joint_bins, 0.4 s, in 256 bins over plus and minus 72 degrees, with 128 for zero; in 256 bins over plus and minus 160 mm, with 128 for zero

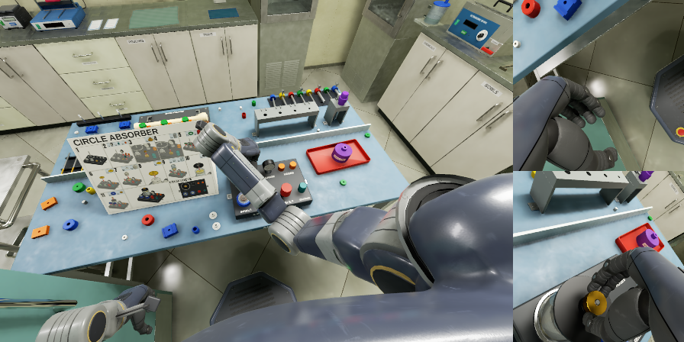R joints -23 33 -5 77 -36 -107 81, 520 -117 160, 1 0 -100, 42 -91 0, 22, tips 14 27 124, 24 64 125, 6 65 125, -10 41 57, -22 41 52. L joints -26 -51 26 133 19 -76 7, 157 252 93, -47 0 -88, -88 0 47, 40, tips 15 -19 124, 21 -74 125, 4 -74 126, -12 -75 122, -27 -77 109. Torso joints 739. Base. Head -18 56. Camera 99 -21 738, 53 -17 -83, -31 -95 0

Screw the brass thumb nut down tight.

128 129 128 126 128 126 132 79 127 115 131 129 136 129 128 136 130 128 128 128 128 128 128 128 128 128 128 128 128 128 107 128 128 128 128 128 128 128 128 128 128 128 128 128 128 128 128 128 128 128 128 128
